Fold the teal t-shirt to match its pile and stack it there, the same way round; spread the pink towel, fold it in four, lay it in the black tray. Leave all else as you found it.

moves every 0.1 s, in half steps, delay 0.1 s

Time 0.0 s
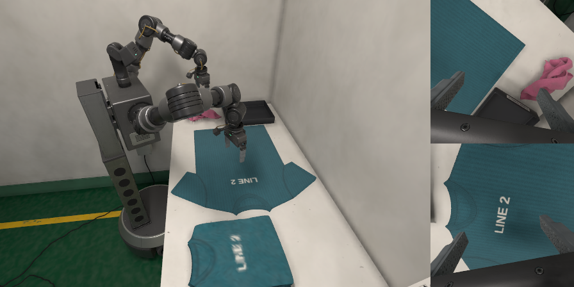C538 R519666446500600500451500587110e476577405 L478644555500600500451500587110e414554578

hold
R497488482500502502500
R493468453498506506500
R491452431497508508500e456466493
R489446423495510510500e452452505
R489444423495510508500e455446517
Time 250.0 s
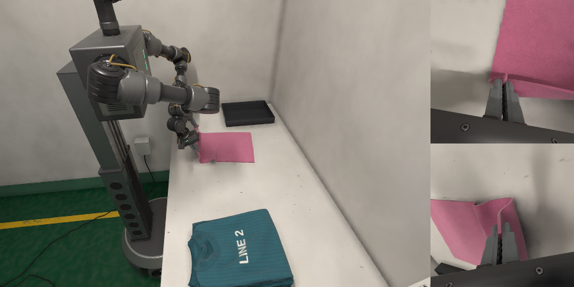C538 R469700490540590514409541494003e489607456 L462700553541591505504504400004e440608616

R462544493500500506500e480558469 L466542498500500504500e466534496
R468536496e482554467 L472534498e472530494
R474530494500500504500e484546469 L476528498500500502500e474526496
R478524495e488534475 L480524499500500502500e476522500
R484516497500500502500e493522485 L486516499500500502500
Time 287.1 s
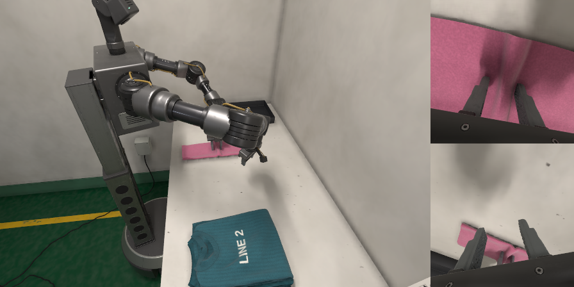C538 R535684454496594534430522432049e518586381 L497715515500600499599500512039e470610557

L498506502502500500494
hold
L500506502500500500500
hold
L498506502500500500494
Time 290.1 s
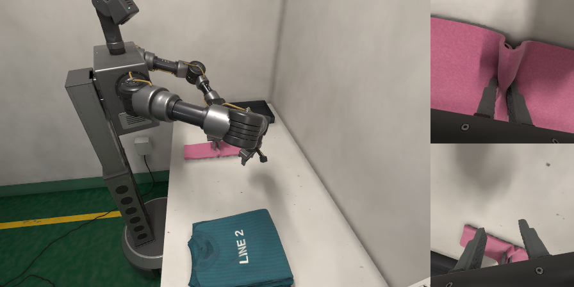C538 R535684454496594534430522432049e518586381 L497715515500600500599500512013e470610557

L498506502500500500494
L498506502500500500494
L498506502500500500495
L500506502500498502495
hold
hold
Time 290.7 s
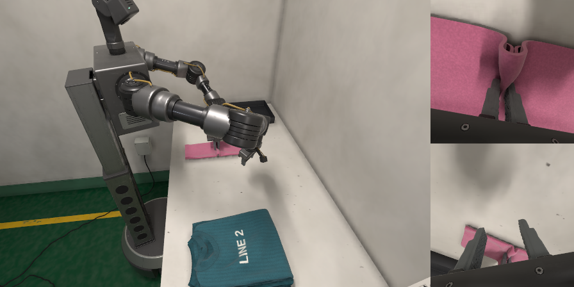C538 R535684454496594534430522432049e518586381 L497715515500600499599500512009e470610557

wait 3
L498502502
L498496502
L498486502
L500474502
L500462500
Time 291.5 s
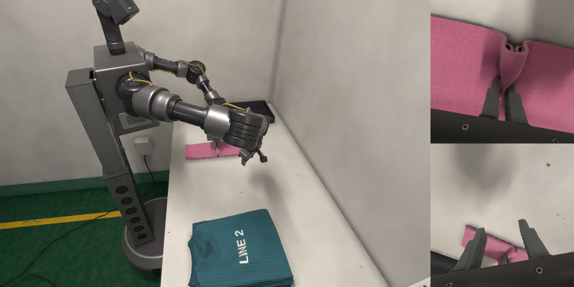C538 R535684454496594534430522432049e518587381 L497713515500600500599500512009e470609558

L500454500
L498450500
L500450500
L500450502
L500448502
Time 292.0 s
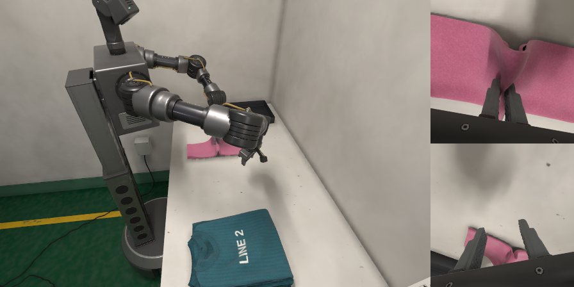C538 R535684454496594534430522432049e518586381 L497702515500600500599500512009e471601562

L498448500
L498448500e506460506
L500450500e506458504
L500448502
L500450500500500500500
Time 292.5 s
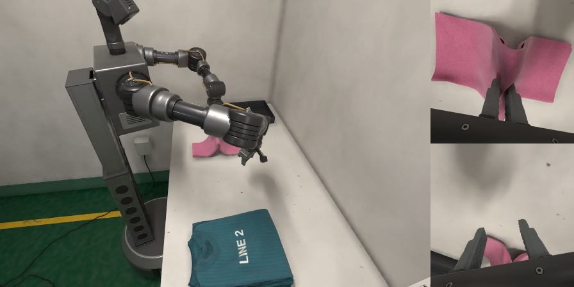C538 R535684454496594534430522432049e518587381 L497689515500600500599500512009e472591564

L500448500
L500450500
Re500500498 L500448502e502450500
L500450502e500442498
L498448500e500442500
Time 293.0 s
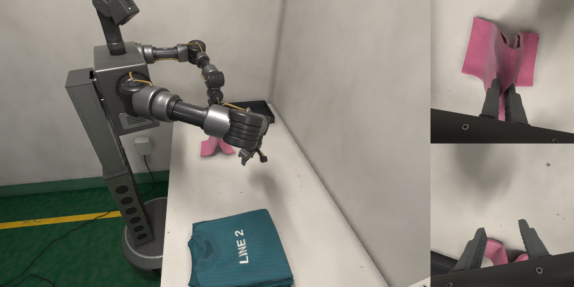C538 R535684454496594534430522432049e518587381 L497677516500600500599500512009e472580565

L500448500
L502450504
L503454508
L505452510e492454505
L507452513e492446497
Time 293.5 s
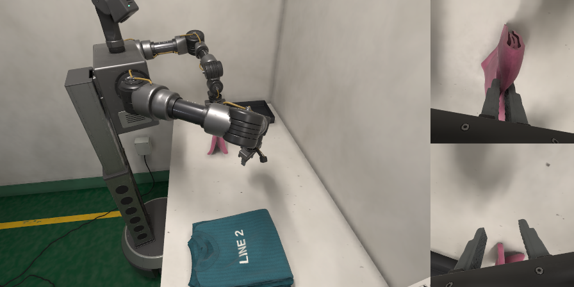C538 R535684454496594534430522432049e518586382 L498664517500600500599500512009e472570566

L509452515e490446501
L513450517
L511456519
L513456519
L513458517
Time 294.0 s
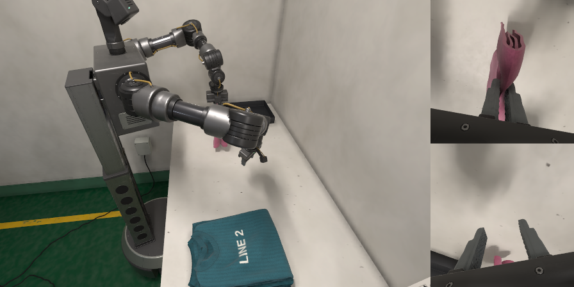C538 R535684454496594534430522432049e518586381 L500653520500600500599500512009e469559568

L511464515
L507468513
L503478508
L504486506
L502494504
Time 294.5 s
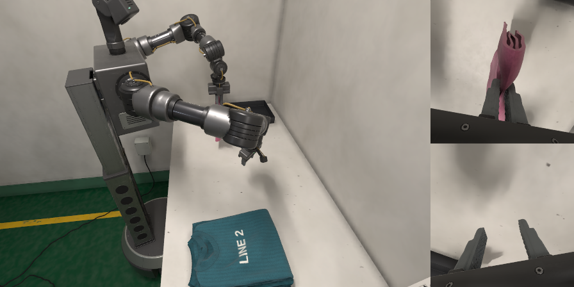C538 R535684454496594534430522432049e518586381 L502645523500600500599500512009e467555570

hold
hold
hold
hold
hold
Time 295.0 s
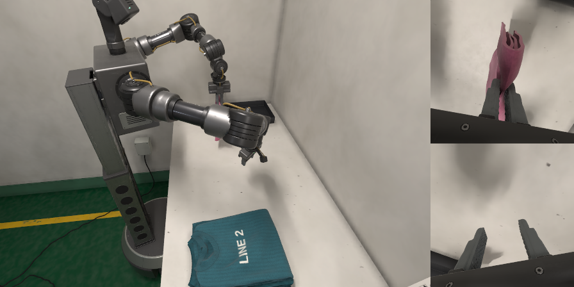C538 R535684454496594534430522432049e518586381 L503645524500600500599500512009e467555570

hold
hold
hold
hold
hold
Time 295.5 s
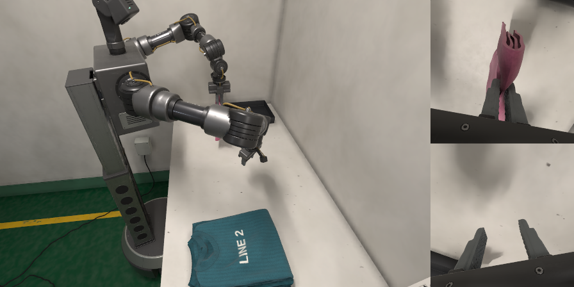C538 R535684454496594534430522432049e518586381 L503645524500600500599500512009e467555570

hold
B500500496
B500500483
L500498498 B500500464
R500500494 B500500449
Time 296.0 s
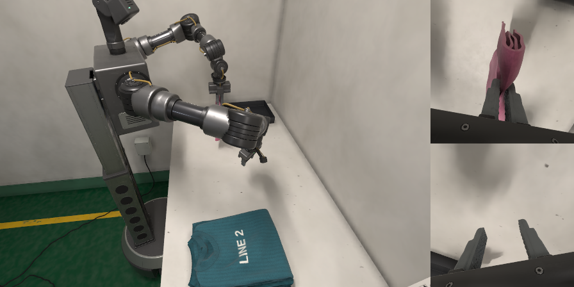C538 R535684451497594534428522434049e514586376 L504645521500600499600500509009e471555566

L501498492502502500500 B500500442
R498500494 B500500445
B500500458
B500500477
R499498508
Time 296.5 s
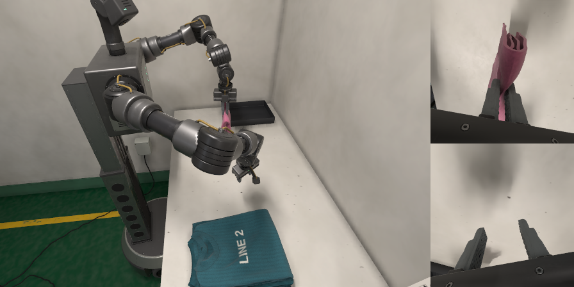C538 R528684424503594534418522447049e496586356 L510645498500600501600500491009e485555551

R501498508 L499500510
hold
R500500500
hold
hold
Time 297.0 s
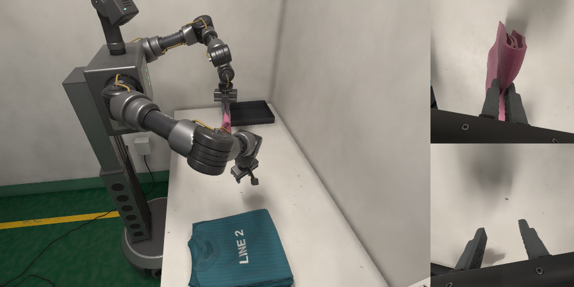C538 R528684425503594534418522448049e496586357 L510645499500600500600500491009e485555552

hold
hold
L502500506
L503500510500500498500
L505498520500498496500
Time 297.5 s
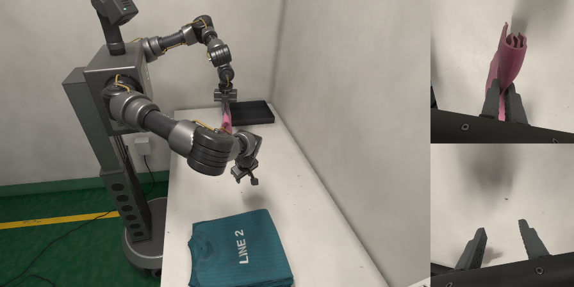C538 R528684425503594534418522448049e496586357 L510645500500600500600500491009e485555552

L506498530500498494500
L509498543500498494500
L513498551501498492500
L516498559501496490500
L520498565501496488500
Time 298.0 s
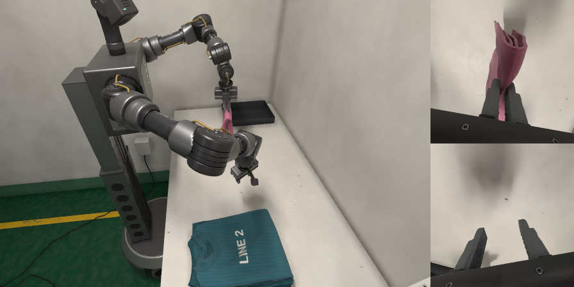C538 R528684425503594534418522448049e496586357 L513644509506600500600495493009e483554562

L519498569499496488500
L519496571499494488500
L519496571501494488500
L519496571501494488500e476492557
L519498571501494488500
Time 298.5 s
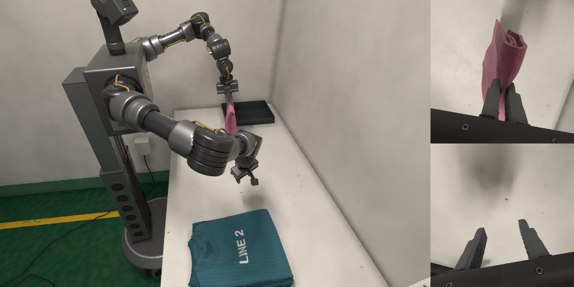C538 R528684425503594534418522448049e496586357 L518644526515599501599485497009e479554577

L519496571501494488500
L519496571501494488500
L519496571501494488500
L519496571501494486500
L519496571499496486500
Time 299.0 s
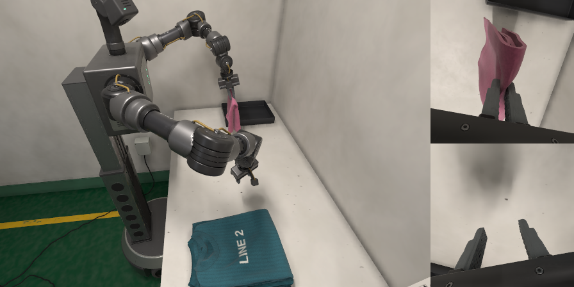C538 R528684425503594534418522448049e496586357 L523643544524597502597476502009e472554590

L519496569499496488500
L519498571501494488500e469502544
L519498571501494488500
L521496570501494486500
L523496568499494486500
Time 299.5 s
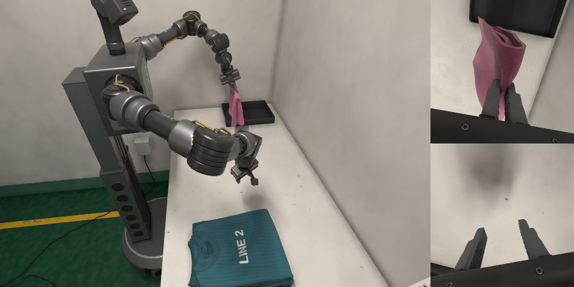C538 R528684425503594534418522448049e496586357 L527643562534594503594466506009e464556602

L525498568501496486500
L527500568501496486500
L532500564501496486500
L538500563501496484500
L540502559501498482500e480516523
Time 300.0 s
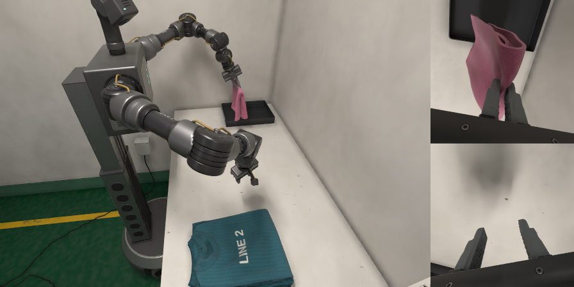C538 R528684425503594534418522448049e496586357 L535643578544590505589456509009e458560610

L544504557501500482500
L546502557501500480500
L550502558501500480500
L550504556503498480500
L550504556503498480500
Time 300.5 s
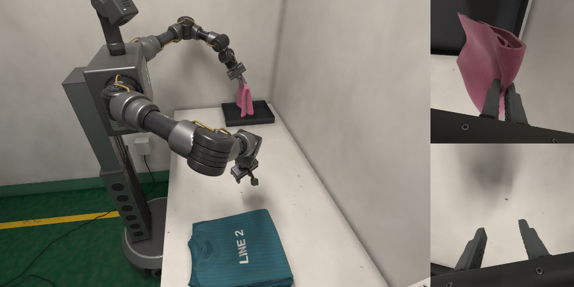C538 R528684425503594534418522448049e496586357 L546644592556582506582443509009e455566614

L550504554503500480500
L551502552501500480500
L551502552501500480500e502522502
L550502554501500480500
L550504554503500480500
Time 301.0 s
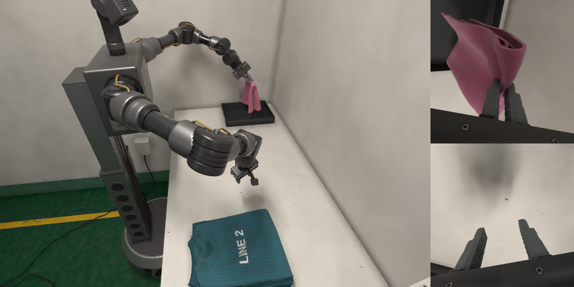C538 R528684425503594534418522448049e496586357 L559645606568573508572431508009e455572615

L547504547503500482500
L541502541501500484500
L534500530501500486500
L526500526501500490500
L517500517501500492500
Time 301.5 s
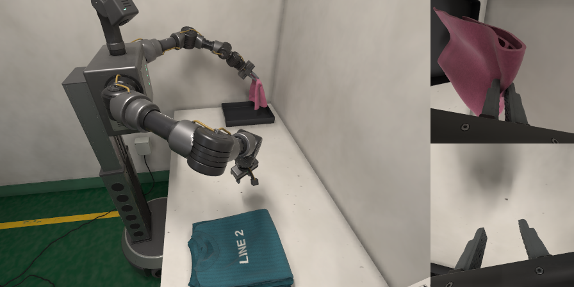C538 R528684425503594534418522448049e496586357 L569646616577564509563423507009e458579614

L511498513500500494500
L506500506
hold
hold
hold
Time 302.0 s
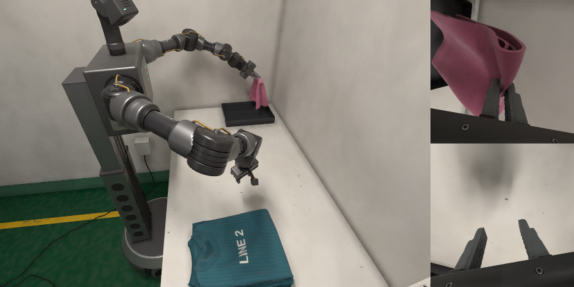C538 R528684425503594534418522448049e496586357 L571646619578562509561421507009e458580613

hold
hold
hold
hold
hold
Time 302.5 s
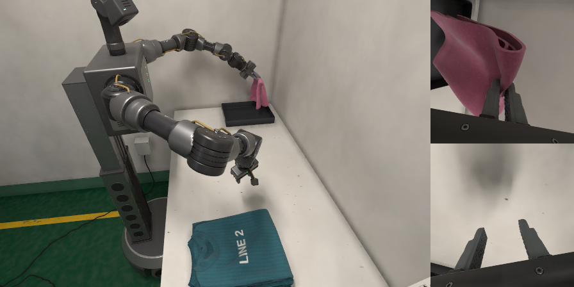C538 R528684425503594534418522448049e496586357 L571646619578562509561421507009e458580613

hold
hold
hold
hold
hold
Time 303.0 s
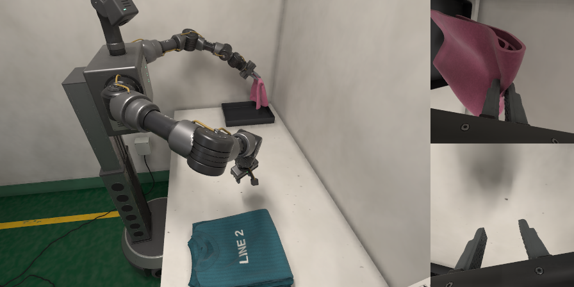C538 R528684425503594534418522448049e496586357 L571646619578562509561421507009e458580613

hold
hold
hold
hold
hold
hold
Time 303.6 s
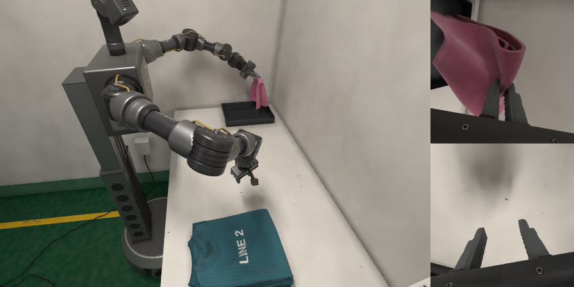C538 R528684425503594534418522448049e496586357 L571646619578562509561421507009e458580613

hold
hold
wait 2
L504500500500500496500
L510502501500500494500
L518506499501500492500
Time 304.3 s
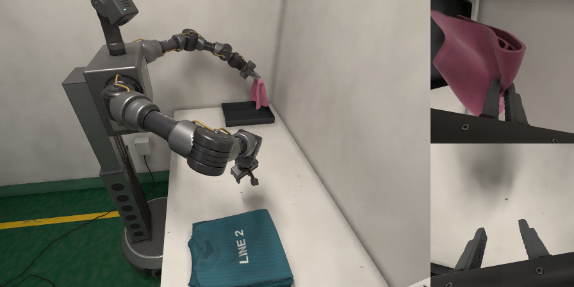C538 R528684425503594534418522448049e496586357 L572646619579561509560421507009e458581613

L524508500503500490500
L528514500503500486500
L528518500503500486500
L518528499501500490500
L508536501
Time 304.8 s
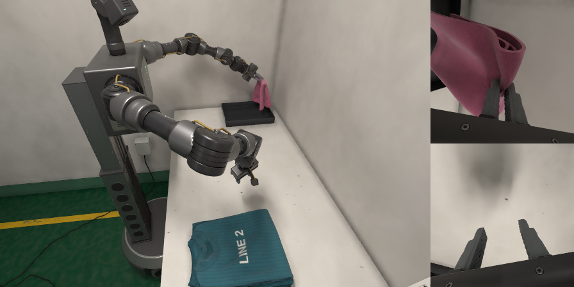C538 R528684425503594534418522448049e496586357 L578649619584554509554416506009e462588609

L498544502
L496544500
L490540497
L482536497500500502500
L470526496500500504500e489496513
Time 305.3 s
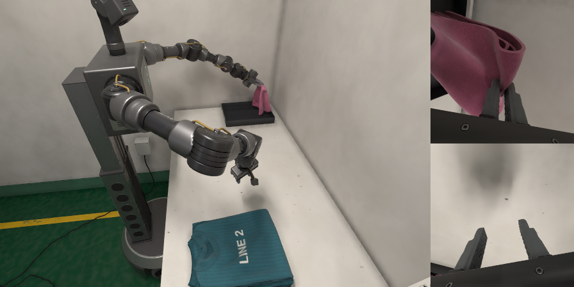C538 R528684425503594534418522448049e496586357 L577660619584553509553415506009e462595608

L460520495500500506500e483486521
L456516497499500508500e478484525
L454520497499500508500
L456518495499502508500
L456522495497500510500
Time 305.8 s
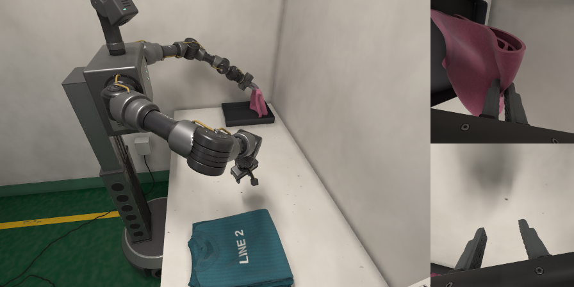C538 R528684425503594534418522448049e496586357 L567665618581558509558419506009e456592614

L460526495497500510500
L462532493499500512500
L464534498499500512500
L464536498499500514500
L464538498499500514500
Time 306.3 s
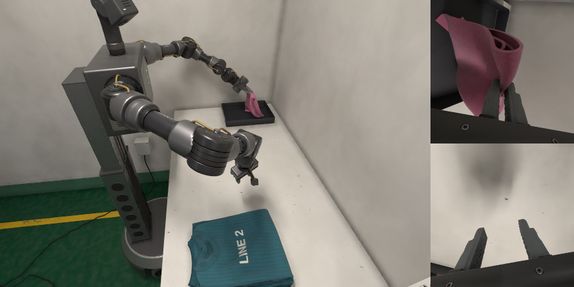C538 R528684425503594534418522448049e496586357 L558673617575565509565424508009e453592617

L464536496499500514500
L468532498497500514500
L472528498497500512500
L480522497499500508500
L486514497500500506500
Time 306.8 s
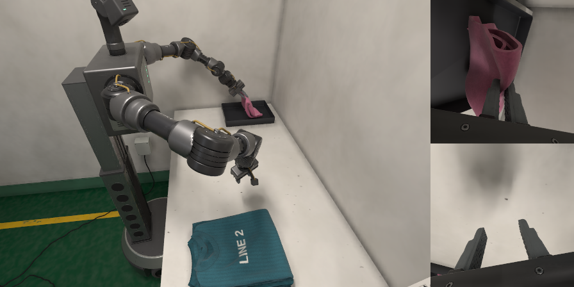C538 R528684425503594534418522448049e496586357 L550681616568573507573432509009e452594618

L492506499
hold
hold
hold
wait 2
L496506498500500502500
